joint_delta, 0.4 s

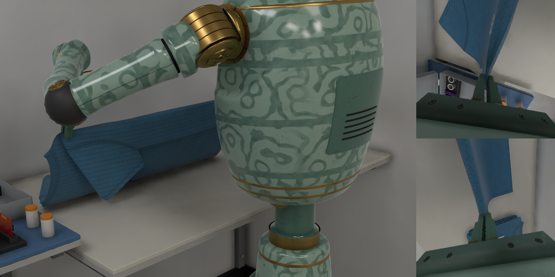R joints 52 48 -44 101 93 -115 -15, 514 -305 239, 27 0 -96, 96 0 27, 3. L joints 53 49 -47 101 94 -113 -16, 514 309 239, 26 0 -97, -97 0 -26, 7. Torso joints 427. Base. Camera -793 1041 614, 70 -66 -27, -69 -72 -2

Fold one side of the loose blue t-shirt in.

R532483506471495497484498 L530482505474491496488501 B500500500
